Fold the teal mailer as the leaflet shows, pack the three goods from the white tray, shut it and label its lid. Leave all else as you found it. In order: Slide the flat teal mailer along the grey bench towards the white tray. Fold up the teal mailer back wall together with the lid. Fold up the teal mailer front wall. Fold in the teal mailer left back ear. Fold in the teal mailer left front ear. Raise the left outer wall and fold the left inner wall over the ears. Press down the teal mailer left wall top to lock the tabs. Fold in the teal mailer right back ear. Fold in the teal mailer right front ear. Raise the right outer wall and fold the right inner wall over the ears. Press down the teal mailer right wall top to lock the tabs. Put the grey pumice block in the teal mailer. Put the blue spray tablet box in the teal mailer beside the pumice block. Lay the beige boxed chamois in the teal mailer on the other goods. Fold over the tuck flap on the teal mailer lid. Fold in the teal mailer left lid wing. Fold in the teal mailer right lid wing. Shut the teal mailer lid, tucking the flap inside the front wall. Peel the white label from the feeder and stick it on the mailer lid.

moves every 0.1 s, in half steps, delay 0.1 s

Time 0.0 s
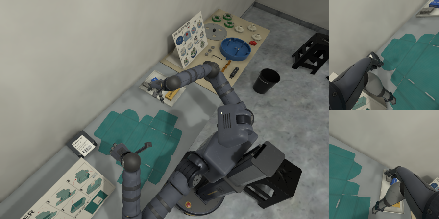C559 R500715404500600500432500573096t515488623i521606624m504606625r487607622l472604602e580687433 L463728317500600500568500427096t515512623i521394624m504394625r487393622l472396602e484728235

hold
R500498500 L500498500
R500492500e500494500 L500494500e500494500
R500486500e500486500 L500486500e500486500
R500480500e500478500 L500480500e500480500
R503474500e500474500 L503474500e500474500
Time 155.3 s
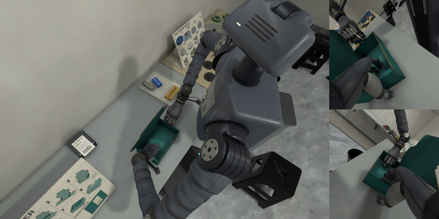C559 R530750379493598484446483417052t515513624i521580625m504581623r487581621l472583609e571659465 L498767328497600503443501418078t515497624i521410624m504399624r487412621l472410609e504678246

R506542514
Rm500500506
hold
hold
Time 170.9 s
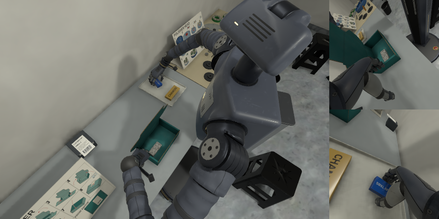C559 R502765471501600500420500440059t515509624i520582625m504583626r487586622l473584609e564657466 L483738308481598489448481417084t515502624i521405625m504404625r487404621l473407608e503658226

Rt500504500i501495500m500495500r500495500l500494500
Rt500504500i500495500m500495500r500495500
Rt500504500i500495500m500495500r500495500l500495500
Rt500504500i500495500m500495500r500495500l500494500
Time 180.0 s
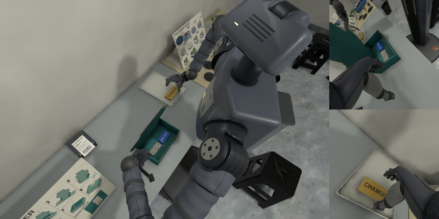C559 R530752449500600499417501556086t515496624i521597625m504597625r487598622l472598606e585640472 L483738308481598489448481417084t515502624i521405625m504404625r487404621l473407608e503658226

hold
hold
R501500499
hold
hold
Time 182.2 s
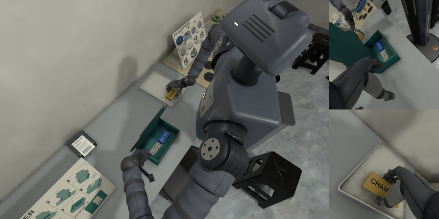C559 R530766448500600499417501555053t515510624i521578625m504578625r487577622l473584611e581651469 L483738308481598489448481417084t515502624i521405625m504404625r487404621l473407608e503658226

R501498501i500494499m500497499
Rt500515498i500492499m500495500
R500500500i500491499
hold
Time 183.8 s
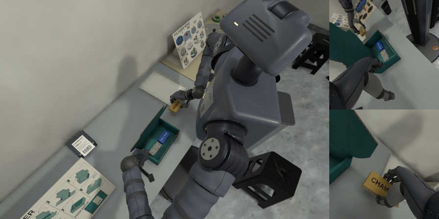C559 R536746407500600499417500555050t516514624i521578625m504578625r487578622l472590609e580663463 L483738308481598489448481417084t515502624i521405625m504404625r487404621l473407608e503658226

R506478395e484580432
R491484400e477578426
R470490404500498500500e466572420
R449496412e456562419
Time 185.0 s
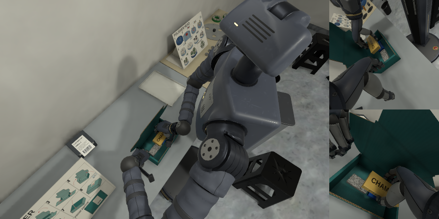C559 R509745351500600500416500555050t514513624i521578625m504578625r488578622l472590609e555696415 L483738308481598489448481417084t515502624i521405625m504404625r487404621l473407608e503658226

R493560493e501504484
R499554499
R500538500
hold
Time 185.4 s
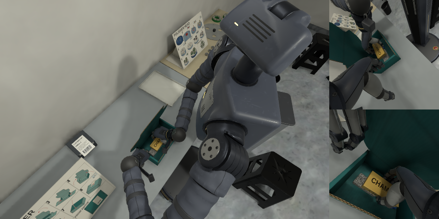C559 R506757348500600500416500555050t514513624i521578625m504578625r488578622l472590609e554697410 L483738308481598489448481417084t515502624i521405625m504404625r487404621l473407608e503658226

hold
Rt501515498
R501500501
hold
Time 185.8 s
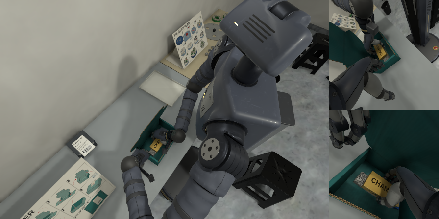C559 R506759348500600499416500555050t514514624i521578625m504578625r488578622l472590609e555697410 L483738308481598489448481417084t515502624i521405625m504404625r487404621l473407608e503658226

Rt500511499i500494499m500497499r500498499 L501498499501498501500t500504500i500496500m500497500r500496500l499493497
Rt500504500i500498500m500499500r500499500 L510490493507488498500t500510499i500492500m500490501r500490500l499491496
Rt500499500i500501500m500501500r500501500l500501500 L519482485515478495500l499491495
Rt500498500i500502500m500502500r500503500l500502499 L525478482520472494500i500494499m500493500l500494497
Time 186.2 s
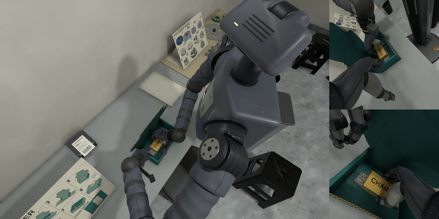C559 R506760349500600499416500555050t515513624i521578625m504578625r488578622l472590609e555697410 L484737308481598491451482415092t515507624i521400625m504400625r487399621l472402605e504657224

R501494499t500497500i500503500m500504500r500504500l500504499 L525480482521470495500
R501472499t500496500i500504500m500505500r500505500l500505498 L524480487521470495500
R501448501t500496500i500505500m500505500r500506500 L524480490521472492500
R503440503500494500500t500498500m500504500l500501500 L522480494521472492500
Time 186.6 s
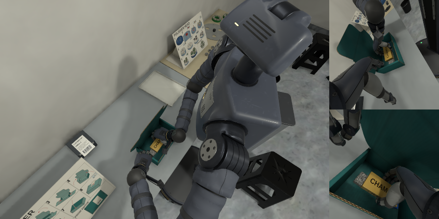C559 R507757348500600499416500554057t515510624i521581625m504582625r488582622l472593608e555697411 L489733304486599502470498404096t515512623i521394624m504393625r487394621l472397603e512650215

R507446504500486500500l500497501e488490524 L521480495520472494500
R513460507500476500500i500501500l500495502e485486536 L521480498520470494500
R514474508500468500500 L520482502520470494500
R517482508500464500500l499500500 L520484505520472494500
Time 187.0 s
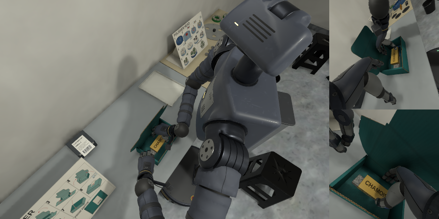C559 R508746349500600499411500546063t515508624i521585625m504586625r488586622l473590609e553695416 L494728304490598515492514401096t515512623i521394624m504393625r487394621l472396603e518642210

R519486509500466500500 L520486508520472494500
R517488508500470500500 L517488508518474495500
R514490505500472500500 L517490508515478495500e528506494
R514490505500474500500 L516490507515480495500e547512492
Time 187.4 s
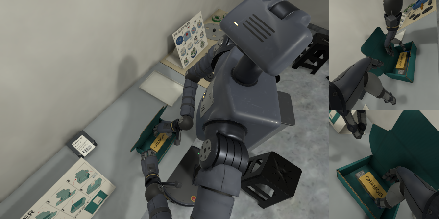C559 R512743351500600500403500523063t515508624i521585625m504586625r488586622l472588610e553692425 L498725305490596527513528405096t515512623i521394624m504393625r487394621l472396603e522639208

R513492507500474500500 L516488507515480495500e556518493
R513490507500474500500 L516490507514480497500e561520494
R516490507500472500500 L517490505515478495500e565522499
R517488508500468500500 L519488507517474494500e572522500
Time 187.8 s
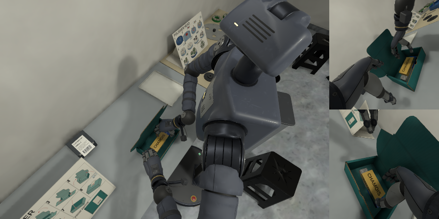C559 R515740352500600500400500503063t515508624i521585625m504586625r488586622l472588610e552688432 L501722307488593535528537412096t515512623i521394624m504393625r487394621l472396603e532643206

R514490508500472500500 L517490505515476495500e561516500
R507494504 Le533508501
hold
R499500499499500499500 L499500499
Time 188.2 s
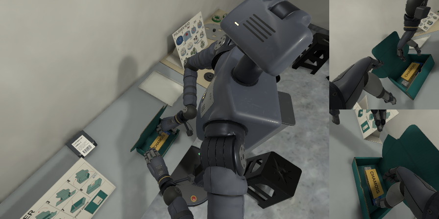C559 R518739353500600500401500485063t515508624i521585625m504586625r488586622l472588610e550684438 L504720309485589542542545421096t515512623i521394624m504393625r487394621l472396603e544646206

hold
hold
hold
hold
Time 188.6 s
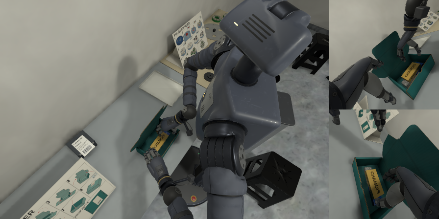C559 R517739353500600499401500485063t515508624i521585625m504586625r488586622l472588610e550684438 L504720308485589542542545421096t515512623i521394624m504393625r487394621l472396603e544646206

L501498501
hold
hold
hold
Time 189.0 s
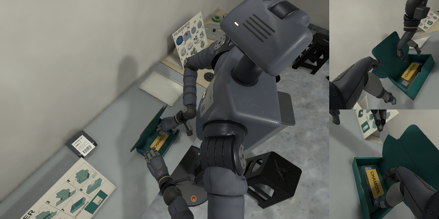C559 R517739353500600499401500485063t515508624i521585625m504586625r488586622l472588610e550684438 L504720309485589542542545421096t515512623i521394624m504393625r487394621l472396603e545646206

B499500497
B496500485
B490500468
B485501451
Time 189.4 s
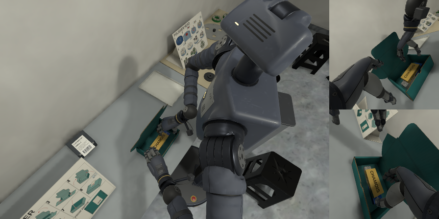C559 R519739354500600499401500488063t515508624i521585625m504586625r488586622l472588610e553684438 L504720310486589543540544420096t515512623i521394624m504393625r487394621l472396603e543646206

L504498501500500500500 B482501440
B480501434
R501500501 L501500501 B480501434
B482501439
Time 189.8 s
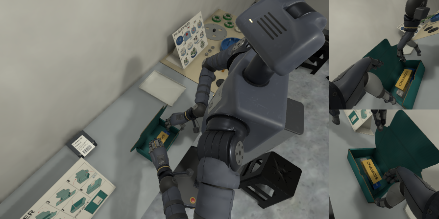C559 R531739362500600499400500506063t515508624i521585625m504586625r488586622l472588610e577684439 L509720321494589544525544414096t515512623i521394624m504393625r487394621l472396603e529646211

B485501449
B489501464
B494500481
R497500500
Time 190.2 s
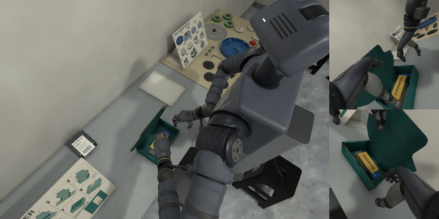C559 R541739366500600499402500519063t515508624i521585625m504586625r488586622l472588610e600684435 L514720329500589545513544411096t515512623i521394624m504393625r487394621l472396603e517646218

hold
hold
L499500499
hold
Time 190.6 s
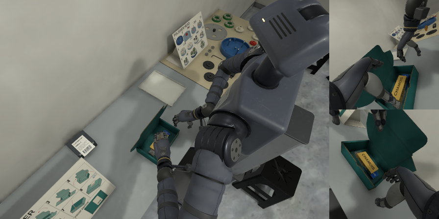C559 R541739366500600499402500520063t515508624i521585625m504586625r488586622l472588610e601684435 L513720329501589545513544411096t515512623i521394624m504393625r487394621l472396603e517646219

hold
hold
L500500500
hold
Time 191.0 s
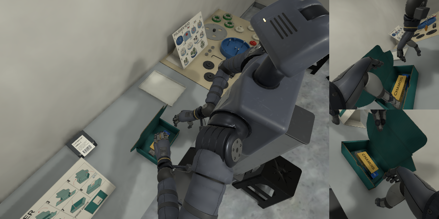C559 R541739366500600499402500520063t515508624i521585625m504586625r488586622l472588610e601684435 L513720329501589545513544411096t515512623i521394624m504393625r487394621l472396603e516646219

Rt500501500i500499500m500499500r500499500l500501499
R496500504503490500500t500505500i500495500m500495500r500495500l500498500 L499484516504506501500
R488500513507476498500l500498500 L497462541509514503500
R479500519508468497500t500501500i500499500m500499500l500499499 L490448554510518504500
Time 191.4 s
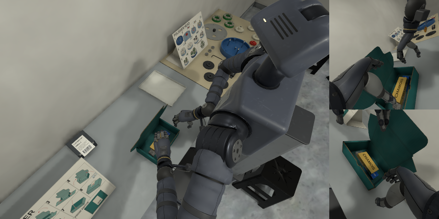C559 R541738367500600501401500514058t515510624i521583625m504583625r488583622l473584610e601683436 L513718331501588547509546412096t515512623i521394624m504393625r487394621l472396603e514645219

R479500519508468497500t501512499i500494500m500497500l499500498 L488448550510518504500
R482500516508470497500t500501500i500499500m500499500l499504498 L488450541510518504500
R486500514507472498500t501514498i500492499m500495499l499500498e475472526 L488450533509516503500
R488500513506474497500t499496500i500502500m500499500e476472525 L486452526509512503500
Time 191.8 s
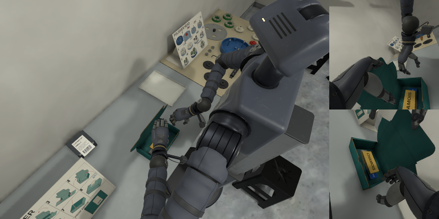C559 R536739371501600507400502491048t516516624i521579625m504581625r488581622l473584610e596678441 L511707342505585552496553415096t515512623i521394624m504393625r487394621l472396603e501643225

R488500513506476497500e481474520 L485454524507512501500
R485500513507474498500m500502501e479474519 L481454529506510503500
R483500515507472498500e476470519 L475454534506508503500
R482500516507470498500 L473454540504506501500e468486525
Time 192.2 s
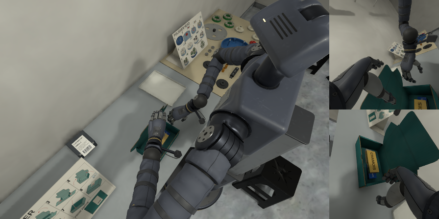C559 R533739374501599513404505472051t515514624i521580625m504580625r488581622l472582609e591672446 L508697347508583556489556418096t515512623i521394624m504393625r487394621l472396603e492636230

R481500517508466497500 L464454546e464488532
R482504519508462497500 L464458552e461492538
R481504517508462497500 L469464553
R482504519510464498500 L476468554
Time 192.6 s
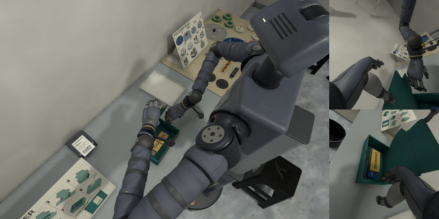C559 R529739378499598519415509449052t515513624i521580625m504580626r488581622l472582609e585665450 L501688357509582557487557419096t515512623i521394624m504393625r487394621l472396603e485634237

R483506517510464498500 L483474556500500500500
R482508519510464496500 L488480555
R481510517510462496500 L490486554
R483514515508468497500 L491494553
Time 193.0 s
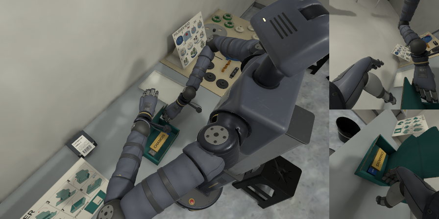C559 R525741382495597526432515428052t515513624i521580625m504580626r488581622l472582609e578656452 L498683369509582556487557419096t515512623i521394624m504393625r487394621l472396603e477635247

R488522513503480497500 L491504550
R492528509498490496500 L494514544
R494532506497496494500 L498522534
R496532502496500490500e476498488 L501530525
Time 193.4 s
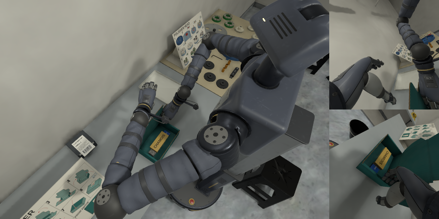C559 R523746385494596526443518420052t515513624i521580625m504580626r488581622l472583609e571652452 L496685380509582556487557419096t515512623i521394624m504393625r487394621l472396603e473639256

R497530503491500486500e466486487 L503540517
R500532508494502486500i501504501 L504536510
R503530511500502489500i501507502 L500520506
Ri502510502
